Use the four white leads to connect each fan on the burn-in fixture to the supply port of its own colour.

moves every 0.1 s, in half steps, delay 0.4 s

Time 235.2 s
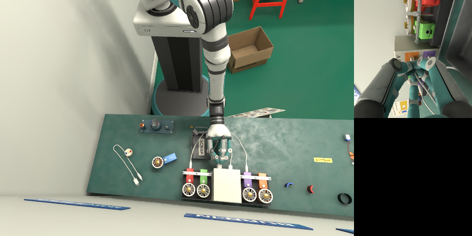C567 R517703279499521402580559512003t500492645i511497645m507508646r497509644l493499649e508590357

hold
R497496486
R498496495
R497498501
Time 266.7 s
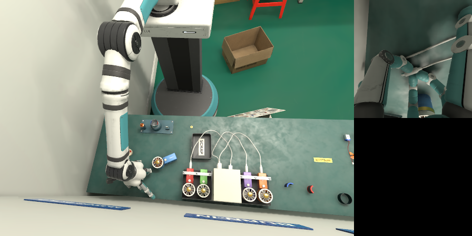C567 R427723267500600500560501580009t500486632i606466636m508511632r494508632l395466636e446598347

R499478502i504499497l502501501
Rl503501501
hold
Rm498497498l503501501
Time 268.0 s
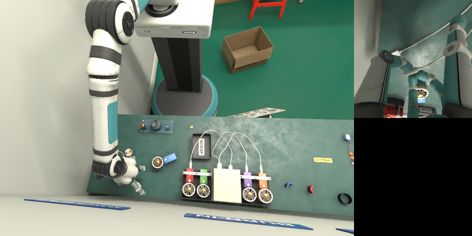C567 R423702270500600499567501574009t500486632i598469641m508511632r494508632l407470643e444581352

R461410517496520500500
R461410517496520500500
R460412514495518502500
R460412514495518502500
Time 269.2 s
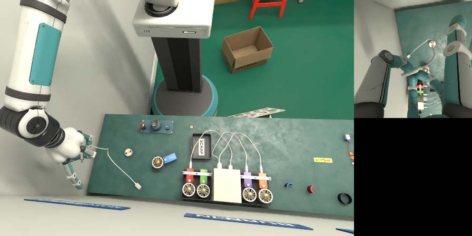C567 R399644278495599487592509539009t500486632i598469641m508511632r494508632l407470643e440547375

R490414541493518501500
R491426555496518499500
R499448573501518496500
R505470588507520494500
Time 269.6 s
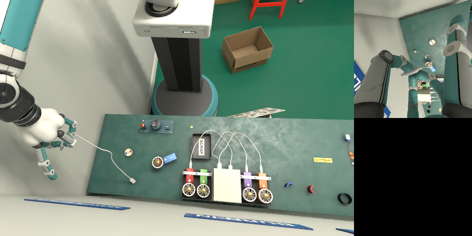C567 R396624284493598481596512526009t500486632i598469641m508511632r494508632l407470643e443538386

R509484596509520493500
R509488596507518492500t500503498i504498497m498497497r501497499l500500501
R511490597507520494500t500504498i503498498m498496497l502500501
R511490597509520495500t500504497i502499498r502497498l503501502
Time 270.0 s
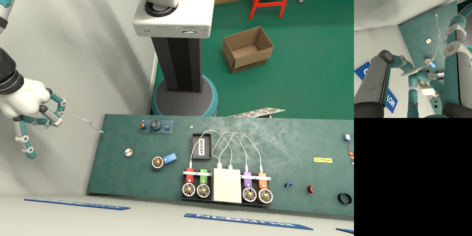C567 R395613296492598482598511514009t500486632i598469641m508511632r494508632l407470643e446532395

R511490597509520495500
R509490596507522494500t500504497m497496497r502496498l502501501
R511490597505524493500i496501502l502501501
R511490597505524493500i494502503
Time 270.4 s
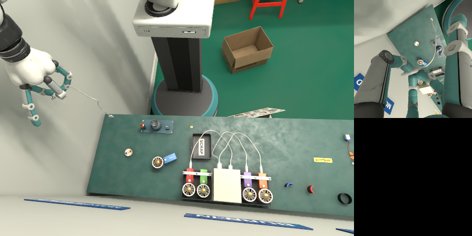C567 R397610317494599488600506500008t500486632i599468641m508510632r494508633l408470643e451526409

R509494596506524496500
R508502592503524497500i494502503r502497497
R508532572501518498500i495502503
R506564550497512501500
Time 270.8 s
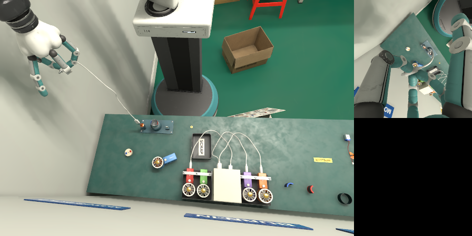C567 R400608338497600492598502483008t500486632i598468641m508510632r494508633l410471645e458522422

R501586524495506502500t500503498m498497498r501497498
R499592508495502502500i500500499l499500499
R498594499497500501500i501500499
R498592488t500504497i500500499m497497497
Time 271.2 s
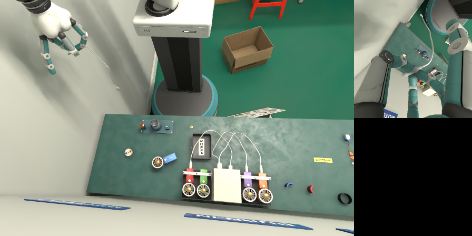C567 R401613356497600493595500468008t500487632i591471644m508510632r494508633l411471645e466521433

R496584466500498500500r502496497l500500501
R494574446501496498500i499500501l501500501
R492566434503496497500
R492564430m498496497
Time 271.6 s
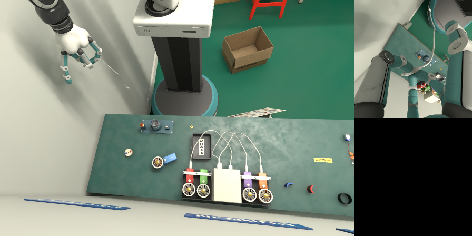C567 R401633357496599490594500466008t500486632i590471644m508510632r494508633l410471644e464521431

R492562428501498498500
R494560429500498500500
R494560429
R494560429497500501500
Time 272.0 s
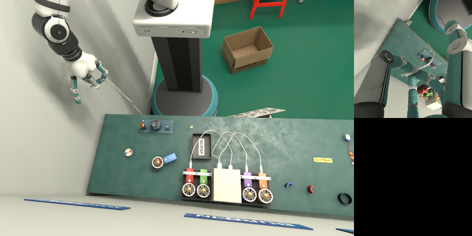C567 R400649345498600493595500468008t500487632i590471645m507510632r494508633l411471645e452524416

R494560431
R494560431495500502500
R494560431494500504500
R494560431494502504500
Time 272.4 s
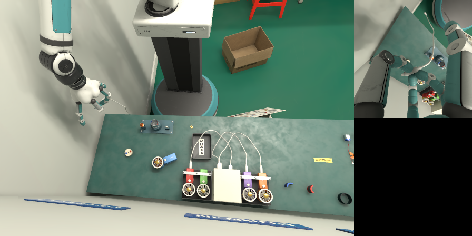C567 R399663329498600494595500469008t500486632i589471645m508510632r494508633l411471645e443531399

R494560431492502503500
R494560431492502503500
R494560431492502503500
R495560431492502503500
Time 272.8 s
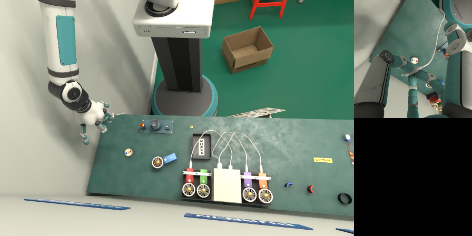C567 R398677313497600491595500469008t500486632i589471645m508510632r494508633l411471645e437542384

R495560431492502503500
R493562432
R492564439503502497500
R494564446513502494500
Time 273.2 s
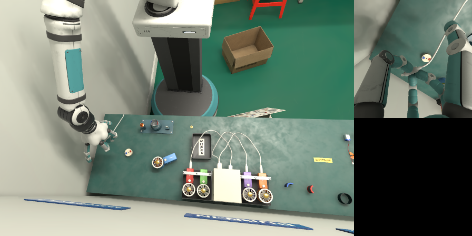C567 R396693295494599486595501467008t500486632i589471645m508510632r494508633l411471645e433558368

R495558453516500493500t500503499m498498498
R497552460516500493500t500502499i502499499r502497497l499499499
R497544469511500494500i503499498l497499498
R498538478508500497500i503499498
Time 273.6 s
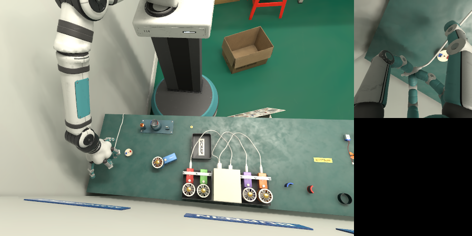C567 R395705283495599488594500466008t500486632i589471645m508510632r494508633l411471645e431572360

R498532488t500503498i503499499l497499499
R500528496
R500514500
R499506502
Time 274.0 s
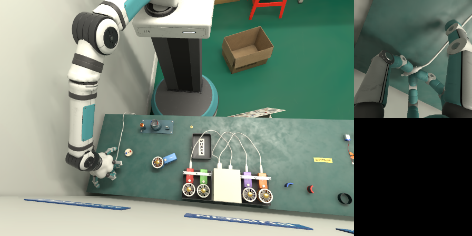C567 R394718274500600500594500466008t500486633i591470644m508510632r494508633l409470644e429598352

Rt500504497i499500500l501501500
Rr502496497
Rt500505497i497501501l502501501
Ri495502502m497497497l503501501
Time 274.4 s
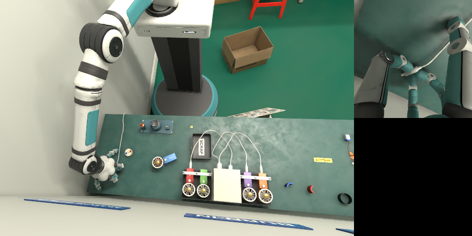C567 R394721273499600500594501466008t500486633i595469643m508510632r494508633l407469644e429603352

R500504504i494502503l503501502
hold
R500504504501500498500t500504497i496501502m498497498
Rt500502499i498501501m499499499r501498499l501501501
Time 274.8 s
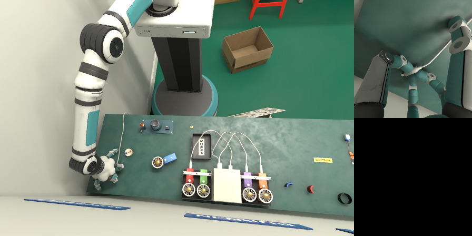C567 R394721273499600500594501466008t500486632i595469642m508510632r494508633l408470643e429603352

Rt500499500i501500500m500501500r500501500l500500499
hold
Rm500501500r499501500
Rt500499500m501501500l500500501
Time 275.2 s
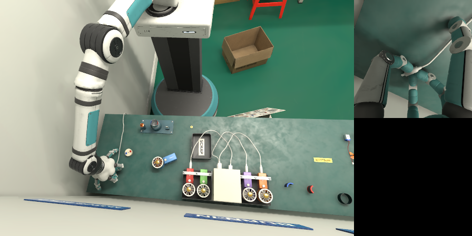C567 R394721273499600500594501466008t500486632i595469642m508510632r494508633l407470643e430603352

Rt500498500m501502500r499501500l501501501
Rt500494500i502499498m503504500r496505500l498500500
Rt500491500i509497494m505507500r493509500l494499497
Rt500489500i513496491m506509500r492511500l487497492
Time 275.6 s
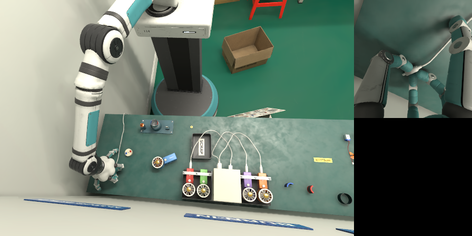C567 R394721273499600500594501466011t500485633i596469642m508511633r493509633l407469643e430603352

Rt500489500i513496491m507510500r492511500l487496491
Rt500489504i510497492m507510503r492511502l484495488
Ri505498495m506508504r494509503l488496490
Rt500497502l493498494
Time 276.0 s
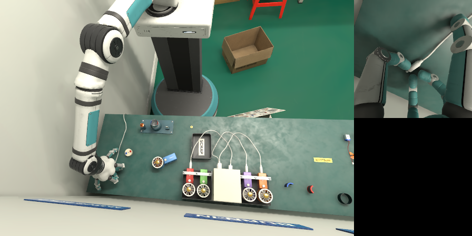C567 R394721274499600500594501466024t500478633i600467639m512516632r489515633l405469642e430603352

Ri502499498l498499498
Rt500500499
hold
R499496502i501500499
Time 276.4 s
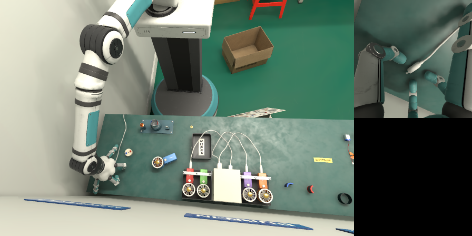C567 R394722274500600500594500466051t500466636i611464631m519527635r481527635l388464630e429603352

R499494502t500499501
R501484503
R501474503
R502458505
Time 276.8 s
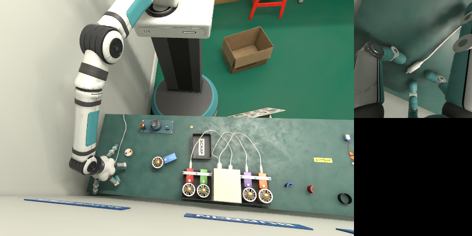C567 R394722274500600500594500466053t500466635i613463629m520528636r480528636l387463629e429603352

R501448513
R502438522
R503436529
R502452522
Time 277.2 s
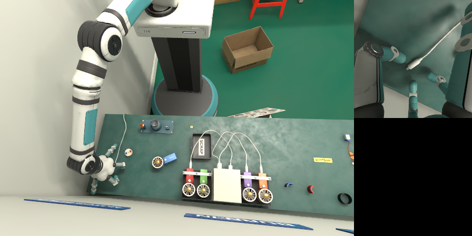C567 R394718274500600500594500466054t500465636i612464630m520528636r480528636l387463629e429601352

hold
R501498503
hold
hold
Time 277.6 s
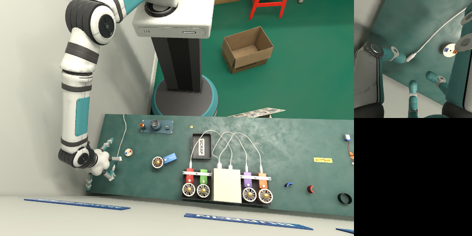C567 R395705278500600500594500466054t500465636i612464630m520528636r480528636l387463629e430586355

hold
hold
R501498503
hold
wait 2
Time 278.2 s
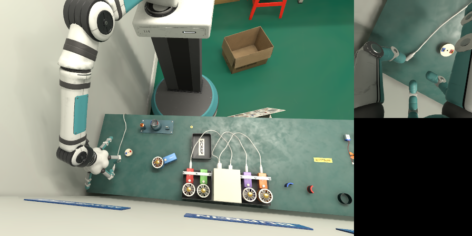C567 R395704279500600500594500466054t500465636i612464630m520528636r480528636l387463629e430584355

Rt500496503i498500501m502503503r498503503l503501502
Rt500482510i491503507m511515510r489514510l510503508
Rt500466512i482506512m519527512r481526512l519506513
Rt500455507i478507514m525535508r475535508l523508515
Ri482506511m522530501r478531502l519506511
Rt500482498m515520498r485520498l511504506
Rt500491498
hold
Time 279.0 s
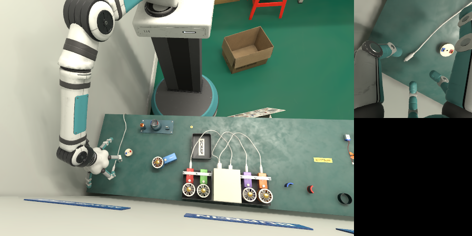C567 R395704279500600500594500466102t500440648i600467638m534547648r466547647l400467638e430584355

hold
hold
R506496517500502496500t500502500i499500500m499499500r501500500l501500500
R512494535500504489500t500506500i495502500m497496500r503497500l504501500
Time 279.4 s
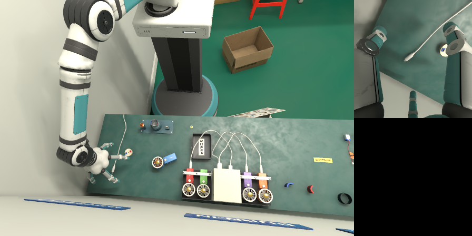C567 R395704279500600500594500466158t500412647i587472647m553573647r448572647l414472646e430584355

R515492549502504486500t500509500i492503500m495494500r505494500l507502500
R516492556502504484500t500510500i491503500m494492500r505492500l509503500
R521492565500506483500t500509500i491503500m494492500r506492500l510503500
R524492570499510480500t500507500i490503500m494492500r506492500l510503500
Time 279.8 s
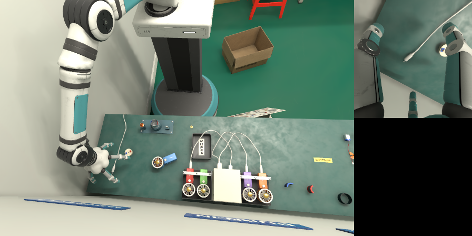C567 R396704281502600500594498465158t500411647i585472647m553572647r448572647l415472647e429581357

R524492574500512478500t500506500i490503500m494492500r506491500l510504500
R524492574499512480500t500505500i490503500m494492500r506491500l511504500
R526492575501512481500t500505500i490503500m494492500r506491500l511504500
R528492576501512481500t500506500i490503500m494492500r506491500l511503500
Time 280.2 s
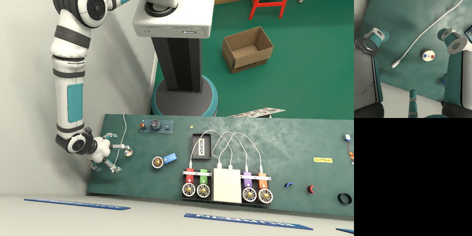C567 R400703291513599501592489462141t500422647i575476647m546564647r454564647l425475647e428575360

R526492575499514482500t500507500i490503500m494492500r507491500l511503500
R525492577499516482500t500508500i490503500m494491500r507491500l511503500
R525492577499518482500t500508500i490504500m494491500r507491500l511504500
R526492575498518484500t500509500i489504500m494491500r507491500l511504500
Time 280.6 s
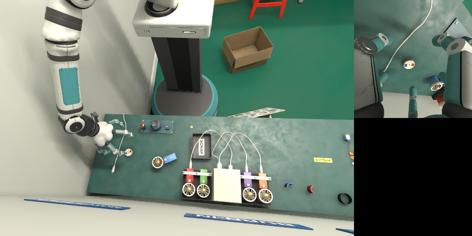C567 R405702307527596498585475454119t500430647i563479647m539554647r461553647l437480647e425566367

R525494577499520487500t500508500i489504500m493491500r507490500l511504500
R524498579500522485500t500509500i488504500m493490500r507490500l511504500
R521506577500524485500t500510499i488504499m493490499r507490499l511504499
R517514576500526485500t500511499i488504499m493490499r507490499l511504499
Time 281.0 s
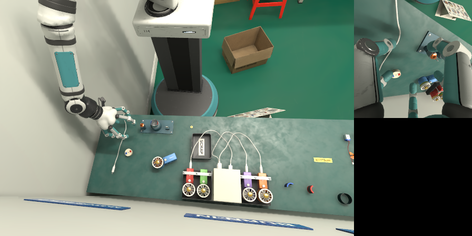C567 R412700326540591492573463443094t500440647i550484647m531543647r470542647l452484647e421557377

R514522577502528486500t500511500i489503500m493490500r506491500l510503500
R512528576503528486500t500511500i495501500m497496500r503496500l504501500
R511528575503530488500t500511500i495501500m497496500r503497500l504501500
R511526574503532488500t500511500m498497500
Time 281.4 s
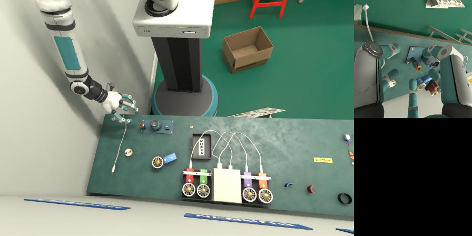C567 R416700340547587485560456433071t500450647i538488647m524533647r477532647l463488647e418554383

R511526574503532488500t500501499i495502498m496495498r503496498l505501498
R510526571503534488500t500503498i491503496m493491496r505492496l510503496
R510524567504534489500t500502500i500501500m500499500r500500501l500500501
R509522562504532491500t500501501i500500501m500500501r499501501l499500501
